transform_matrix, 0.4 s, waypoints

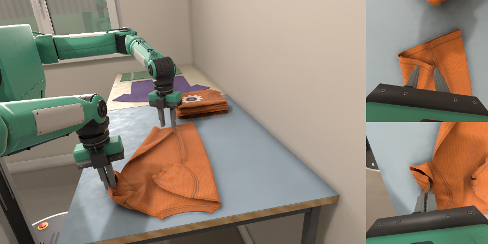R 361 -310 32, 6 0 -100, 100 0 6, 4. L 567 -28 47, -1 1 -100, 81 -59 -1, 34. Base. Camera 461 -898 428, 17 90 -40, 97 -22 -9
right matrix: 0.004 0.998 0.056 0.361 1.000 -0.004 0.004 -0.310 0.004 0.056 -0.998 0.032; gripper: 0.004
left matrix: 0.586 0.810 -0.005 0.567 0.810 -0.586 0.010 -0.028 0.005 -0.010 -1.000 0.047; gripper: 0.034
base: 0.000 0.000 0.000

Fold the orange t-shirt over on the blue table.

right matrix: 0.004 0.999 0.054 0.361 1.000 -0.004 0.004 -0.310 0.005 0.054 -0.999 0.032
left matrix: 0.666 0.746 0.000 0.571 0.746 -0.666 0.006 -0.040 0.005 -0.004 -1.000 0.043
